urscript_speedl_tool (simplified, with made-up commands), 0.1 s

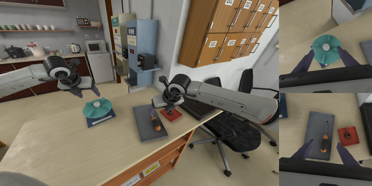R 111 388 389, -10 90 42, 98 0 22, 90. L -298 320 456, -7 83 56, 99 -1 14, 89. Base. Camera 531, 0 56 83, 100 0 0

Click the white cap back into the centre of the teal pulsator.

right: speedl(in_tool([0.000, 0.000, 0.000, 0.00, 0.00, 0.00]), a=5)
right: rq_move(75)
left: speedl(in_tool([-0.002, 0.000, -0.053, 0.00, 0.00, 0.00]), a=5)
left: rq_move(77)
set_base([0.000, 0.000, 0.00])
